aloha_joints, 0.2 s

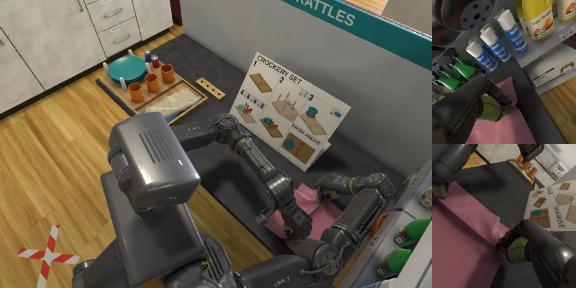R joints 77 9 -60 33 96 -95 -89, 581 -85 834, -1 -1 -100, -36 93 -1, 0, tips 15 40 125, 25 51 126, 6 53 126, -10 43 56, -22 42 51. L joints 72 8 -81 100 59 -64 23, 396 -151 834, 0 -1 -100, -38 93 -1, 0, tips 14 -36 126, 24 -49 125, 5 -49 126, -10 -43 56, -22 -42 51. Torso joints 325. Base. Camera 55 -279 1753, 25 51 -82, 90 -44 0
[1.264, 0.142, -1.418, 1.741, 1.036, -1.111, 0.408, 0.00, 0.014, -0.036, 0.126, 0.024, -0.049, 0.125, 0.005, -0.049, 0.126, -0.010, -0.043, 0.056, -0.022, -0.042, 0.051, 1.347, 0.163, -1.046, 0.573, 1.682, -1.654, -1.559, 0.00, 0.015, 0.040, 0.125, 0.025, 0.051, 0.126, 0.006, 0.053, 0.126, -0.010, 0.043, 0.056, -0.022, 0.042, 0.051, 0.325, 0.000, 0.000, 0.000]

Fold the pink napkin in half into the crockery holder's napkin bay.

[1.275, 0.142, -1.409, 1.748, 1.049, -1.123, 0.412, 0.00, 0.017, -0.055, 0.119, 0.022, -0.040, 0.121, 0.005, -0.040, 0.121, -0.010, -0.044, 0.056, -0.021, -0.041, 0.051, 1.358, 0.161, -1.043, 0.569, 1.683, -1.665, -1.555, 0.00, 0.016, 0.056, 0.120, 0.022, 0.042, 0.123, 0.006, 0.046, 0.122, -0.010, 0.043, 0.056, -0.022, 0.042, 0.051, 0.325, 0.000, 0.000, 0.000]
